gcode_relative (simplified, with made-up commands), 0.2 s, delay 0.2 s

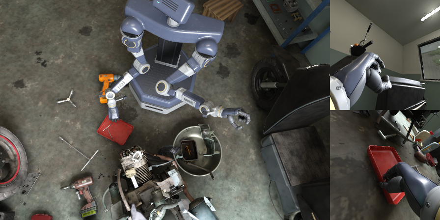R 383 -259 29, 0 0 -100, 90 44 1, 0, tips 19 41 125, 21 58 127, 4 50 123, -12 49 120, -28 52 109. L 453 484 677, 66 75 4, 41 -31 -86, 12, tips 18 -28 106, 17 -66 108, 6 -43 74, -10 -40 66, -22 -39 60. Base. Camera 881 62 1641, -38 1 -92, -24 97 11

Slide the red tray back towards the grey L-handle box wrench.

T1 G91 G1 X-2.5 Y20.1 Z-1.0 A-0.1 B-0.2 C1.9 S0.1
T1 M100 (thumb) -1.0 -0.3 0.1
T1 M100 (index) -0.2 1.0 0.0
T2 G91 G1 X0.0 Y0.0 Z0.0 A0.0 B0.0 C0.0 S12.8
